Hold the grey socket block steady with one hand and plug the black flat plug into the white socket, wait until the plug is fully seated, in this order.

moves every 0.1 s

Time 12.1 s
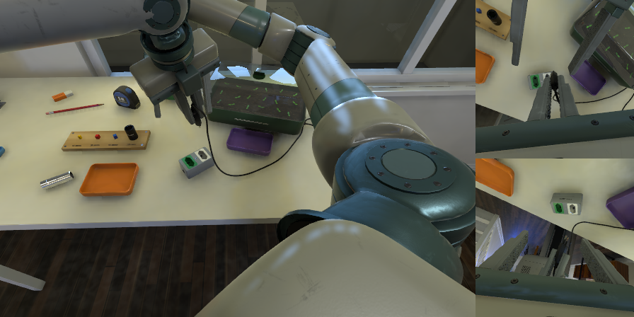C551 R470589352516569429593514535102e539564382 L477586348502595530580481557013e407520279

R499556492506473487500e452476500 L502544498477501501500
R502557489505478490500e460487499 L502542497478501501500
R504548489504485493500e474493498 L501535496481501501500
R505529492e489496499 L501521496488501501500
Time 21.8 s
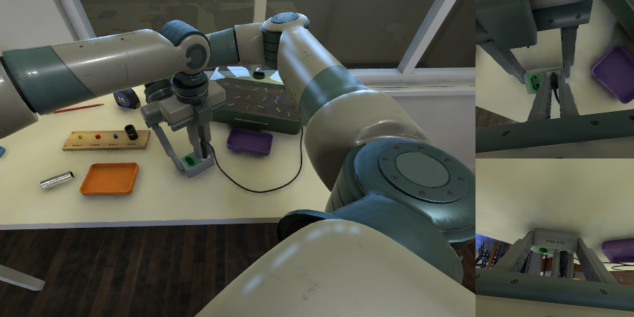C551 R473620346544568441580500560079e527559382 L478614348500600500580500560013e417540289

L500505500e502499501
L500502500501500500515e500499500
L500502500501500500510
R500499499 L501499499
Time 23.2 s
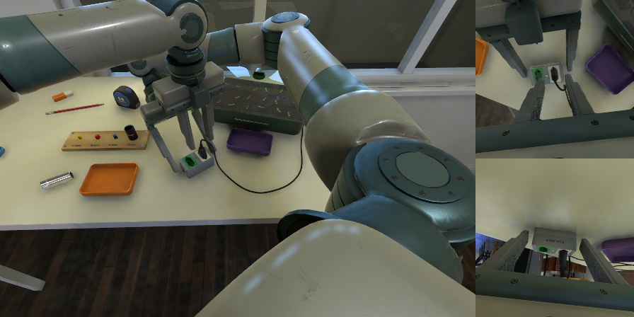C551 R473619346544568441580500560100e527559382 L478601347500600501580499560040e417533287

R488469514e486477499 L490437488e498474495
R483455521e480462498 L486440484e489465486
R480445525e476451496 L484449481
R480443526e473450494 L482459481
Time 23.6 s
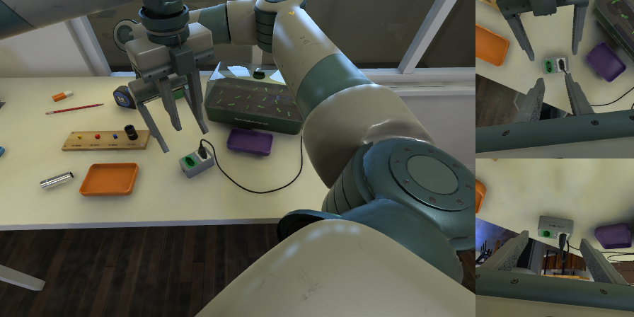C551 R468606353544568441580500559100e523549381 L473582343500600501580499560040e414522283

R483452521e477460493 L486472484
R488464516e482473494 L490482489
R493479510
R497489504 L498495497
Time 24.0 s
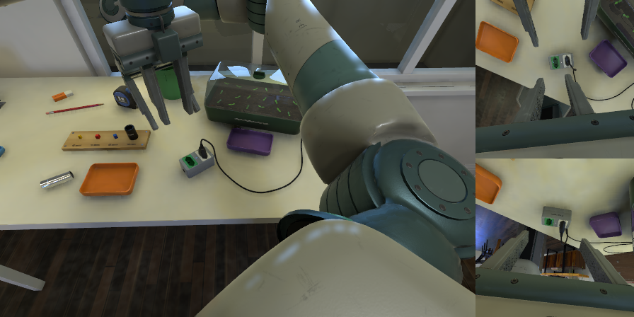C551 R464595358543568441580500559100e518538380 L470577340501600501580499560040e410517280

hold
hold
hold
hold
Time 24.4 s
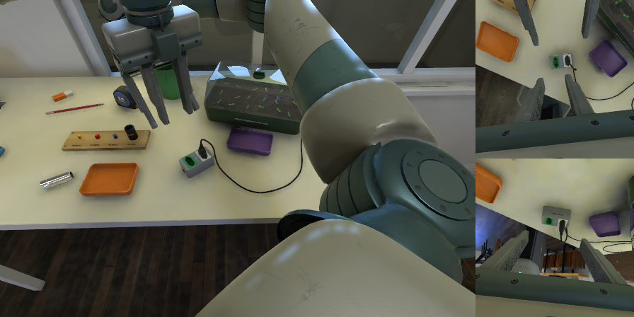C551 R464594358544568441580500560100e517537379 L470576340500600500580499560040e410517279

hold
hold
hold
hold
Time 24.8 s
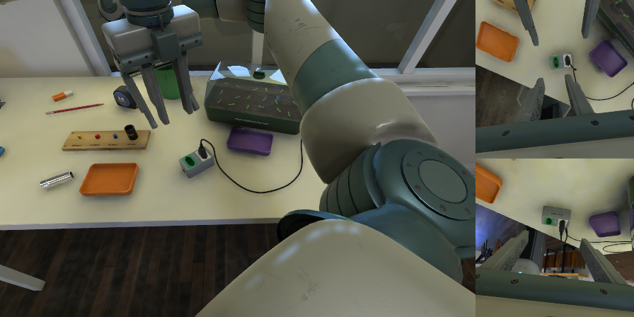C551 R464594358544568441580500560100e517537379 L470576340500600500580499560040e410517279

hold
hold
hold
L500499498
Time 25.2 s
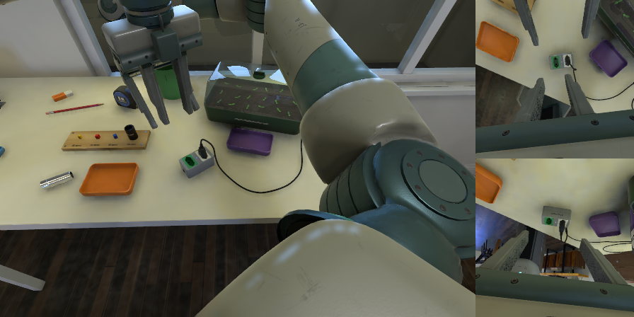C551 R464594358544568441580500560100e517537379 L470576340500600500580499560040e410517279

hold
hold
hold
hold
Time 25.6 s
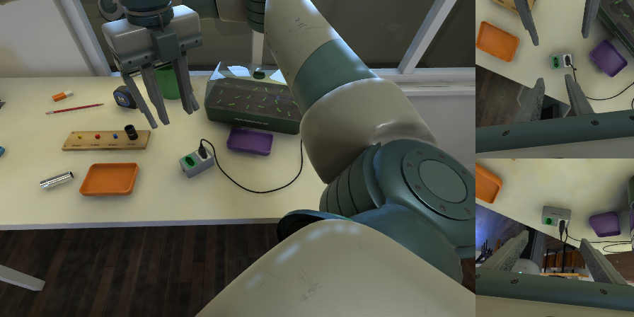C551 R464594358544568441580500560100e517537379 L470576340500600500580499560040e410517279

done
